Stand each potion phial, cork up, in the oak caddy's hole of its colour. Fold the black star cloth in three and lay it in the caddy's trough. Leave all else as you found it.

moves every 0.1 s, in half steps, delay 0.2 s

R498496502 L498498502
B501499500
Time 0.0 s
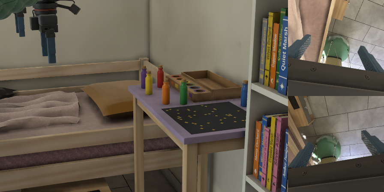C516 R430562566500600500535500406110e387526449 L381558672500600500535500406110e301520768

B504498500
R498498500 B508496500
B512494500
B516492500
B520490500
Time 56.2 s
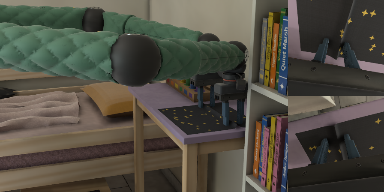C516 R569618576502600494404500471036e491544480 L555618623500600500404500472034e447546690

R496502500500500500496 L498502502500500500496
R498502500500500500496
R496500500500500500496 L496500500500500500496
R492492499498500500496 L492492499
R486484497498500500496 L486484497498500500496
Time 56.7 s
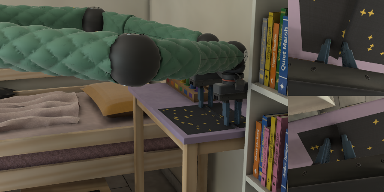C516 R569618576502600494404500471026e491544479 L554618623500600500404500471026e447546691

R484474497500500500496 L482476496
R484472497500500500496 L484472499500500500496
R488480499500500500496 L488478499
R494492499500500500496 L494490499500500500496
R498498500500500500496
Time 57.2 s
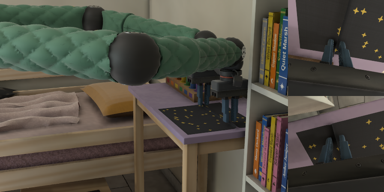C516 R566614575502600493404500471016e490542477 L552615622500600499404500471014e446545693

R498498500500500500497 L500500502500500500497
R498496502500500500497
L496496502500500500497
R496494502500500500497
R496496500500500500528 L498496502500500498532
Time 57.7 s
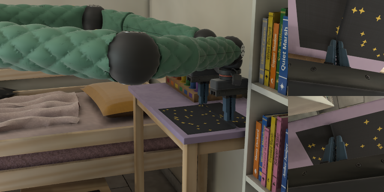C516 R566614575502600493404500471004e490542477 L552614622500600500404500471004e446544693

L498496500
hold
hold
hold
hold
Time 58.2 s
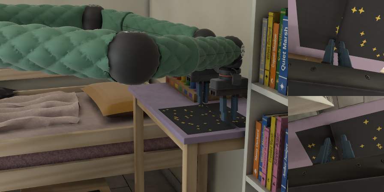C516 R566614575502600494404500471032e490542477 L551614622500600500404500471021e446544694

R502500502 L500502502
R508508505 L508508505
R510516505 L510516505
R506522504 L506522504
R500518502 L500518502
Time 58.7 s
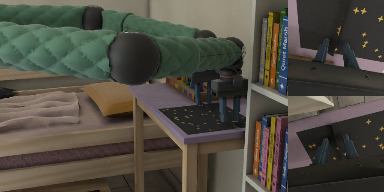C516 R567615575502600494404500471032e490543477 L553615623500600500404500471032e446545693

hold
L498504500
hold
hold
hold
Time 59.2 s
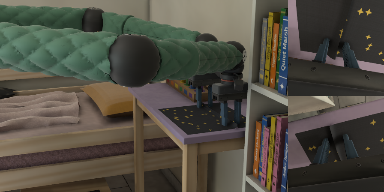C516 R568618576502600494404500471032e491544478 L553618623500600500404500471032e447547692

R494504499498500500491 L494504499500500500491
R490504499 L488504499
R486504497 L484504497
R484504497500500500500 L484504497500500500491
R484504497500500500491 L484504497
R486504497 L486504497498500500494
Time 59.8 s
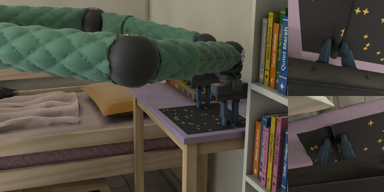C516 R566618575502600493404500471023e490544478 L552618622500600500404500471015e446547692

R490504497498500500494 L490504499
L494504499500500500497e508506483
R496504498500500500497
L496504500
R496504498500500500497
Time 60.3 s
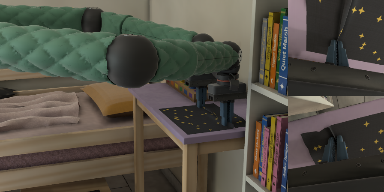C516 R564618575502600493404500471002e490544476 L550618622500600500404500471002e446547694

R496504500498500500500 L496504502500500500497
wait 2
L496504500
R494500497 L494500499
R488486495 L488488497
R480472494 L478472494
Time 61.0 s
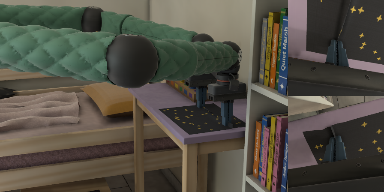C516 R564618575502600494404500471002e490544476 L550618622500600500404500471002e446546694

R469454491 L467454491
R455450488 L455450490
R443462485 L443462487e492492517
R437482483e488502473 L437482483e490498517
R439508483e488508475 L439508483e491512515
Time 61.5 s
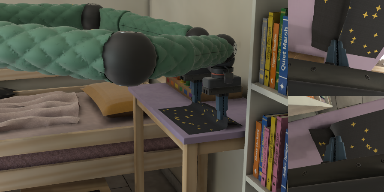C516 R559611573503600493404500471002e488541471 L544611620501600500404501471002e444543699

R449524486e491512483 L449524484e493522509
R457532488 L457532488e500528500
R470520493 L470522493e500524498
R484506497 Le503512494
R492500499 L492502499
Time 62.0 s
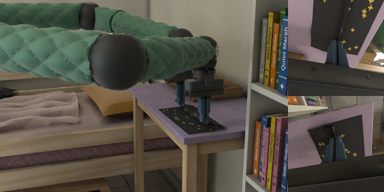C516 R545613569502600493404500471002e483542462 L530613616501600500404501471002e440543705

hold
hold
hold
hold
R498498500
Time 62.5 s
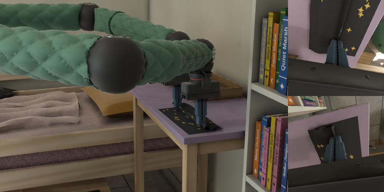C516 R543615568502600493404500471002e483543461 L529615615500600500404500471002e440543706

hold
R498498500 L498496500
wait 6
L498498500
R494496499502500500540 L494498499500500500540
R486496499506500501540 L486498497500500498540
R480498496508500501540 L478498496500500498540
R476504494510500501540 L474502494500500498532
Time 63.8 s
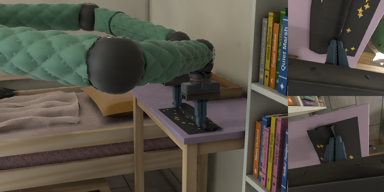C516 R543615568502600494404500471002e482543460 L528615615500600500404500471008e440543705

R480510496508500501519 L476510494
R488516497 L486518497
R496516502 L494518501
R498510502 L498510502
hold
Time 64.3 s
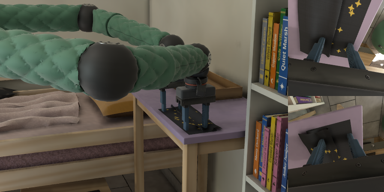C516 R539618567501600500404501471051e479545455 L524618613501600500404501471051e439545707

hold
hold
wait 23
R504506502500500498491 L504506504500500498491
R508506505 L508506505
R512506505 L511506507
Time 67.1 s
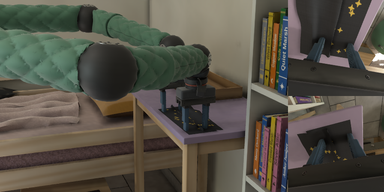C516 R539618567501600500404501471051e480545456 L524618614501600500404501471051e439546707

R512506505500500500491 L511506507500498498491
R512506505e509500515 L513506507
R510506503500500498491 L512506505500500500491
R510506503 L510506505
R510506503500500500491 L510506505500500498491
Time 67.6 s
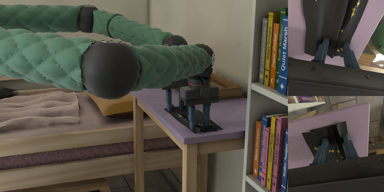C516 R542618568501600501404501471024e481545458 L527618615501600500405501470025e440546706

R510506503 L510506505
R506506503500500500493 L506506504500500500493
R504506502 L504506502
R500506502500500500497 L500506502500500500497
hold
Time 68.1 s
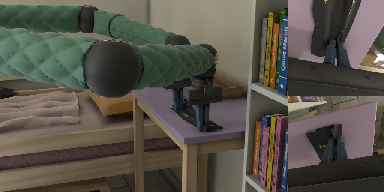C516 R544618568501600501404502471006e482545459 L530618615502600500404501471006e440546705

L498506502500500500497
hold
R498506500498500500497
hold
R498506502500500500500
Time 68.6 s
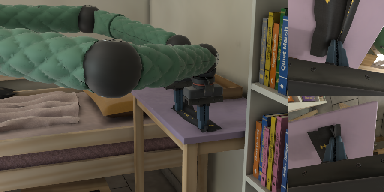C516 R545618568502600501404502471002e482545459 L530618615502600500404502471002e440546705

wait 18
R498504500 L498504502
R500494502 L500494502
R502478502 L504480504
R506454504 L508454505e507482489
R508432505500500502500 L510432505500500500500e509468485
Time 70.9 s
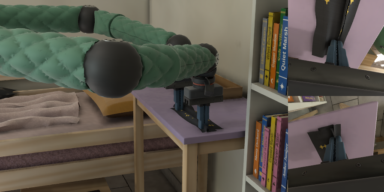C516 R545617569502600501404502471002e482545459 L530617615501600500404501471002e440546705

R510422505 L510422505
R512422505 L511424507500500502500
R512428505 L513428507
R512432505498500502500 L514432505
R510444505 L510444503e512478477
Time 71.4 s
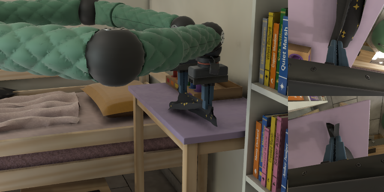C516 R548600569501600501404501471002e482539460 L533601617501600500404500471002e441538704

R506458503e509488517 L506458503
R500478502 L502478502
R498488502
hold
hold
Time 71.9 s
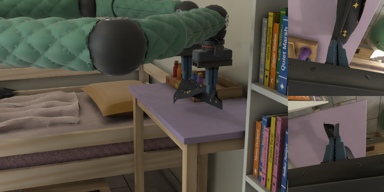C516 R550590570500600500404500471002e483534462 L536590617500600500404500471002e441530703

hold
hold
hold
L496496502
hold
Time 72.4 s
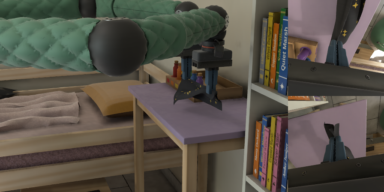C516 R550590570500600500404500471002e483534462 L536590617500600500404500471002e441531703

hold
hold
hold
hold
hold
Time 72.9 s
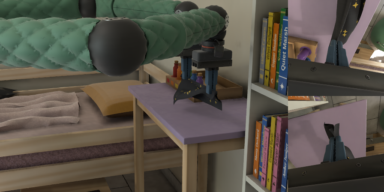C516 R550590570500600500404500471002e483534462 L536590617500600500404500471002e441531703

hold
hold
hold
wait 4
R498482502 L498482500500500502500
R498462502 L498462502
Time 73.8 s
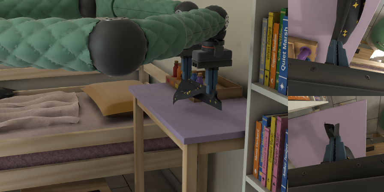C516 R550590570500600500404500471002e483534462 L536590617500600500404500471002e441531703

R498432504 L498432502
R497410508 L497412508
R504402526 L502402526
R508406547e525464558 L508406547e496460498
R512412565 L512414565
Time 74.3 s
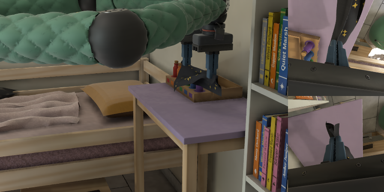C516 R551576571500600500404500471002e484530463 L536576618500600500404500471002e441525703

R514416573 L516418574500502500500
R516426576 L515424578
R517432580 L515432580
R518448590 L518448590e491486509
R518470598500502498500 L520470598e491494511
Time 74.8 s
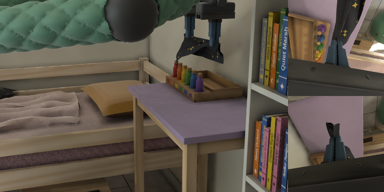C516 R555555589499600500404499471002e489520479 L540555636499600499404499472002e437515707

R519488604 L521486604
R521494606 L521496606
R523496606 L521498606
R521496606 L521498608e497512506
R521498606 L521496606e506508497
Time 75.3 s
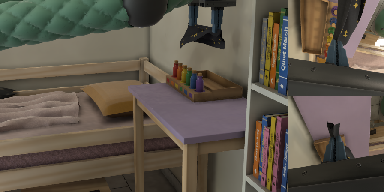C516 R561550615500600500404500472002e496515504 L546550662499600499404499472002e432513714

R519498602 L520496600e507510493
R520506598 L520504596
R518518590 L518516592
R515536578 L515536580
R512552565 L512552567
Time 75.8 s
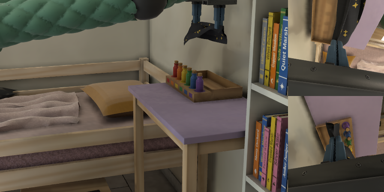C516 R567551641500600500404500472002e497514533 L552551689499600499404499472002e430513718

R511560557 L511560555
R510560549 L510558549e522540480
R507546537 L507546539e520530478
R504530524 L504528524
R499512510 L499512510
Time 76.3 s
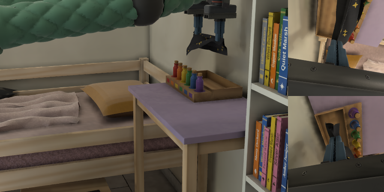C516 R570565658500600500404500472002e495520554 L556565706499600499404499472002e430521720

hold
R498496498
R498498498
hold
hold
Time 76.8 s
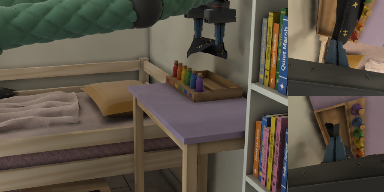C516 R571568661500600500404500472002e495523558 L556568708500600500404500471002e429522720

hold
hold
hold
L498496498
hold
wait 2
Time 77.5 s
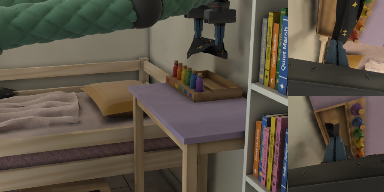C516 R571568661500600500404500472002e495523558 L557568708500600500404500471002e429523720

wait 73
R500512498 L500512498
R502530498 L504530498
R508554499 L508554499500502500500
R512570499 L512568499
R512578499 L512576501
R512576499 L512574501502500498500e529544460
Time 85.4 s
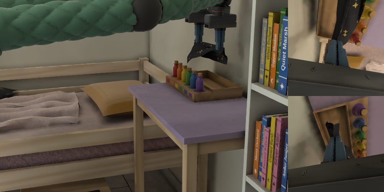C516 R572575661500600500404500472002e495526559 L558575708500600500404499472002e431526719

R512564499502500496500 L510564501503500494500
R512552501503500492500 L514550501503500492500
R516538503503500488500 L518538504503500488500
R522538504505500486500 L522536504505500484500
R524532504505500486500 L522532506505500484500
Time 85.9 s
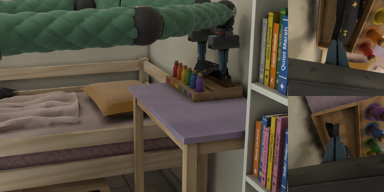C516 R576593662502600501404502472002e495536561 L562593709502600501404502472002e432535718

R518522504503500486500 L518524504503500488500
R508512501 L510512501503500492500
hold
hold
hold
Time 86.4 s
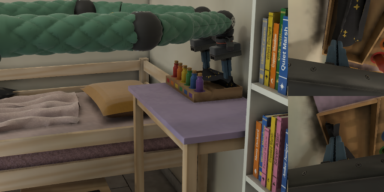C516 R581602663513599503405513472002e495539560 L567602711513599504405513473002e432539718

R498496498
hold
L498496496
L499496494
hold
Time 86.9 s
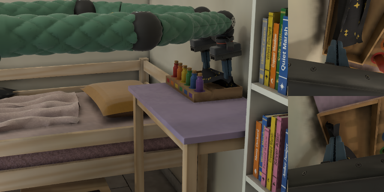C516 R581602663513599503405513472002e495539561 L567601711513599504405514473002e432539719

hold
hold
hold
hold
hold
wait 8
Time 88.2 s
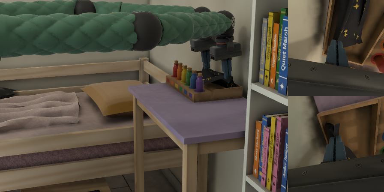C516 R581602663513599503405513472002e495539561 L567601710513599504405514473002e432539718

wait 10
R486506495502502502500 L486506495498500502500
R477518492499502506500 L475518492497498506500
R467530487497500508500 L465530491497498510500
R461534489497500510500e495524514 L463532489497500512500
R461534487497500512500e495528516 L461534489497500512500
R463528487499500512500 L463530489497500510500
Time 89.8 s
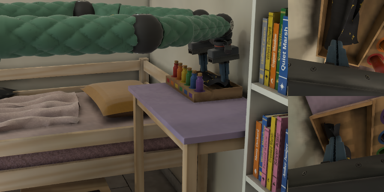C516 R577605662510600503404510472002e496541558 L563605709510600503405510472002e431542721

R469526487499500510500 L469528491497500508500
R477518490497500508500 L476516494497500508500e514518479
R484510495 L486506495
L494500496
hold
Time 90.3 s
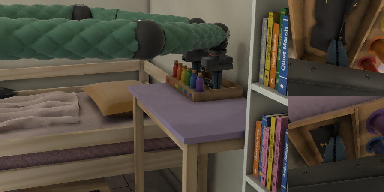C516 R569614660501600501404501472002e496545554 L555614707501600500404501472002e428545724

L498496498
hold
hold
R498494496
hold
hold
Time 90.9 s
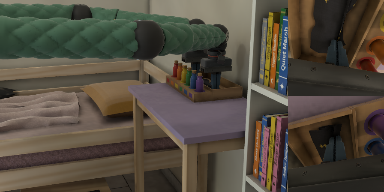C516 R569614660500600500404500472002e496545554 L555614707500600500404500472002e428545724

R498496496
hold
hold
hold
hold
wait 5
